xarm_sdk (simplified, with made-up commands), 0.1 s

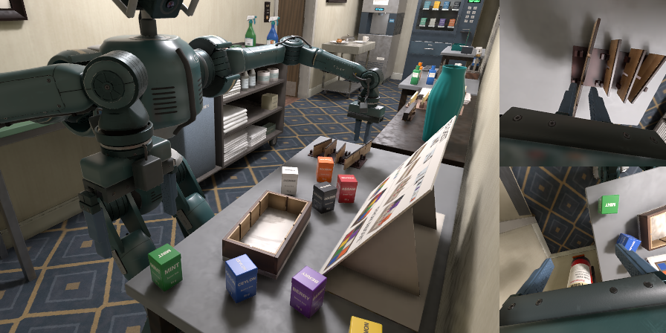R 382 -367 219, 1 0 -100, 0 100 0, 110. L 457 531 86, 0 0 -100, -99 11 0, 23. Base. Camera 732 -622 516, -48 76 -44, 84 55 2
right.set_servo_cartesian([381.6, -367.2, 219.4, -179.9, 0.5, -180.0])
right.set_gripper_position(850)
left.set_servo_cartesian([457.3, 530.8, 85.9, 179.7, 0.0, -96.3])
left.set_gripper_position(180)
base.move(0.0, 0.0, 0.0)

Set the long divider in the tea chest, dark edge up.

right.set_servo_cartesian([381.6, -367.2, 219.3, -179.9, 0.5, -180.0])
left.set_servo_cartesian([457.2, 530.7, 81.5, 179.8, 0.0, -96.3])
base.move(-0.2, -0.1, 0.0)
